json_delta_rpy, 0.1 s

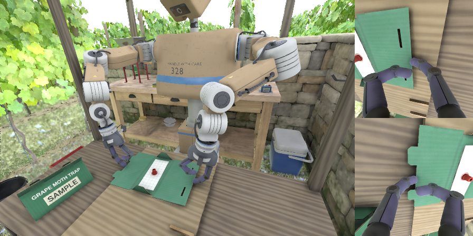R 464 -172 25, -1 21 -98, -3 98 21, 0, tips 0 0 146, 0 11 108. L 455 132 31, 1 -20 -98, -3 98 -20, 0, tips 0 0 146, 0 -11 108. Base. Camera 849 259 469, -82 -37 -43, -39 92 -6

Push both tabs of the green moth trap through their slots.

{"right": {"position": {"x": 0.2, "y": 1.4, "z": 1.6}, "rotation": {"roll": 0.1, "pitch": 0.3, "yaw": 0.0}}, "left": {"position": {"x": 0.2, "y": -1.3, "z": 2.4}}}
